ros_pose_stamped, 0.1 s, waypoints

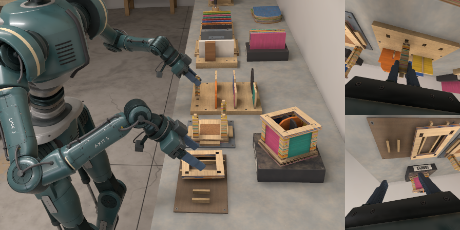R 553 -197 131, 63 28 -73, -40 92 0, 82. L 432 346 81, 67 12 -73, -18 98 0, 19. Base. Camera 759 -1009 758, -27 82 -51, 96 27 -6
right_pose: {position: {x: 0.5533, y: -0.1966, z: 0.1306}, orientation: {x: -0.189, y: 0.910, z: 0.077, w: 0.362}}
right_gripper: {position: 0.0820}
left_pose: {position: {x: 0.4320, y: 0.3462, z: 0.0810}, orientation: {x: -0.084, y: 0.926, z: 0.032, w: 0.366}}
left_gripper: {position: 0.0193}
base: {forward: 0.0000, left: 0.0000, turn_left: 0.000}

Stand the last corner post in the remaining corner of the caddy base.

right_pose: {position: {x: 0.5536, y: -0.1966, z: 0.1309}, orientation: {x: -0.185, y: 0.911, z: 0.075, w: 0.362}}
left_pose: {position: {x: 0.4365, y: 0.3271, z: 0.1148}, orientation: {x: -0.081, y: 0.926, z: 0.031, w: 0.366}}
left_gripper: {position: 0.0003}
base: {forward: -0.0002, left: -0.0003, turn_left: 0.000}
